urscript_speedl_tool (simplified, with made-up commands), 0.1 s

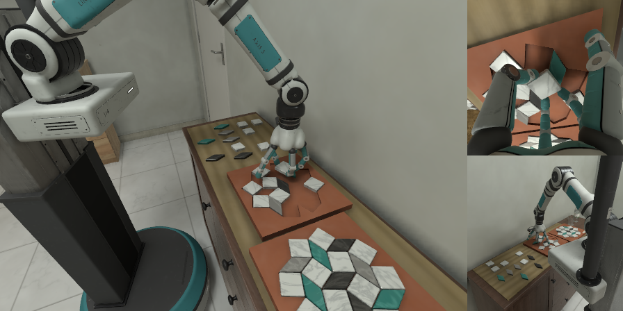R 140 449 574, 0 100 0, 67 0 -74, 47, tips 0 -32 147, 93 -30 143, 19 26 146, -18 26 147, -94 -30 143. Base. Camera 1315, -4 57 82, 100 6 0

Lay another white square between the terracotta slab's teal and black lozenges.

speedl(in_tool([-0.029, 0.052, 0.032, 0.07, 0.02, -0.15]), a=5)
rq_move(202)
set_thumb([0.000, 0.000, 0.000])
set_index([0.000, 0.000, 0.000])
set_middle([0.000, 0.000, 0.000])
set_ring([0.000, 0.000, 0.000])
set_little([0.000, 0.000, 0.000])
set_base([0.000, 0.000, 0.00])
